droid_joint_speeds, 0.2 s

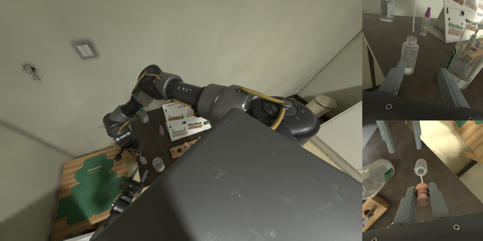R joints 79 2 -119 83 -60 -8 -131, 470 -46 172, 0 0 -100, 83 55 0, 22. L joints 16 20 -78 64 12 24 -152, 410 -3 60, 46 -86 -21, -88 -47 0, 53. Torso joints 929. Base. Head -44 54. Camera 103 -50 864, 42 -41 -81, -70 -72 0

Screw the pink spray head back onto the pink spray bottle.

[0.01, 0.00, -0.01, 0.08, 0.01, -0.06, -0.03, 0.89, 0.13, -0.07, 0.04, -0.34, -0.08, 0.22, 0.11, 0.52, 0.000, 0.000, 0.000, 0.00, 0.00, 0.00]
